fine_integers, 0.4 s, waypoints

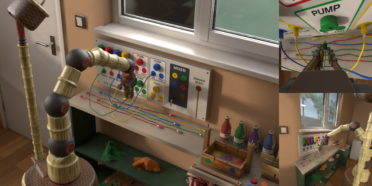R 600 285 106, 25 34 -91, 37 -90 -24, 13. Base. Camera -512 -1530 1346, 47 73 -50, 84 -54 0
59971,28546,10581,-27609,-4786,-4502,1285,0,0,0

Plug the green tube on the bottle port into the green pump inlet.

60853,29052,10283,-27542,-4801,-4610,1105,21,6,-5
